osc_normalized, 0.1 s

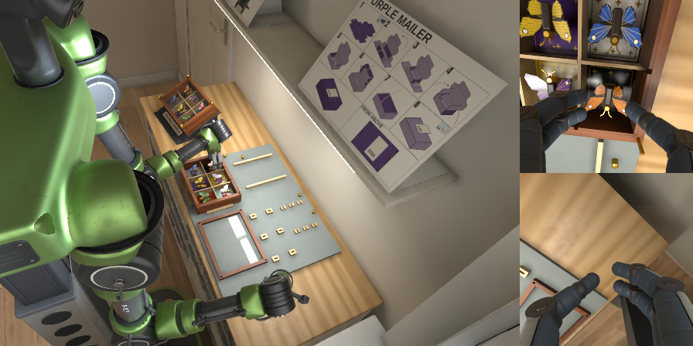R 413 -257 965, 1 0 -100, -70 -71 -1, 14, tips 0 -16 146, 12 15 147, -12 15 147. L 471 414 872, 0 -5 -100, -1 100 -5, 42, tips 0 30 142, 12 -29 143, -12 -29 143. Base. Camera 108 -543 1982, 36 56 -75, 90 -42 11

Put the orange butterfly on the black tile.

[-0.002, -0.008, -0.001, 0.000, 0.000, 0.000, 0.78, 0.000, 0.000, 0.000, 0.000, 0.000, 0.000, 0.000, 0.000, 0.000, -0.002, -0.006, 0.004, 0.000, 0.000, 0.000, -1.00, 0.000, 0.025, -0.006, 0.000, -0.041, -0.005, 0.000, -0.042, -0.005, 0.000, -0.001, -0.002]
